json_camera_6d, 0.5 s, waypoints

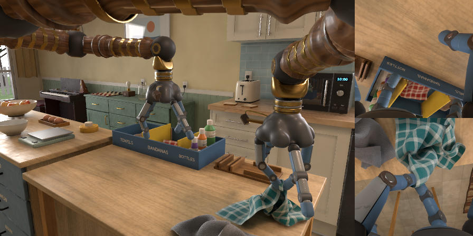R 252 160 631, 0 97 23, 100 0 -4, 0, tips 0 -5 176, 146 0 158, 0 14 178, -146 0 158. L -47 46 912, 0 97 23, -80 13 -59, 108, tips 0 70 179, 146 0 157, 0 -57 179, -145 0 158. Base. Camera 437, 0 -97 -23
{"right": {"position": [0.252, 0.160, 0.631], "rotation": [0.037, -0.226, 0.973, 0.999, 0.005, -0.037], "gripper": 0.000, "thumb": [0.000, -0.005, 0.176], "index": [0.146, 0.000, 0.158], "middle": [0.000, 0.014, 0.178], "ring": [-0.146, 0.000, 0.158]}, "left": {"position": [-0.047, 0.046, 0.912], "rotation": [0.601, 0.184, -0.778, -0.799, 0.135, -0.586], "gripper": 0.108, "thumb": [0.000, 0.070, 0.179], "index": [0.146, 0.000, 0.157], "middle": [0.000, -0.057, 0.179], "ring": [-0.145, 0.000, 0.158]}, "base": [0.000, 0.000, 0.000]}

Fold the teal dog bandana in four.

{"right": {"position": [0.253, 0.160, 0.631], "rotation": [0.037, -0.226, 0.973, 0.999, 0.006, -0.037], "gripper": 0.000, "thumb": [0.000, 0.001, 0.172], "index": [0.146, 0.000, 0.157], "middle": [0.000, 0.001, 0.171], "ring": [-0.146, 0.000, 0.158]}, "left": {"position": [-0.009, 0.067, 0.886], "rotation": [0.681, 0.160, -0.715, -0.732, 0.157, -0.663], "gripper": 0.065, "thumb": [0.000, 0.047, 0.179], "index": [0.146, 0.000, 0.158], "middle": [0.000, -0.035, 0.179], "ring": [-0.146, 0.000, 0.158]}, "base": [0.000, 0.000, 0.000]}
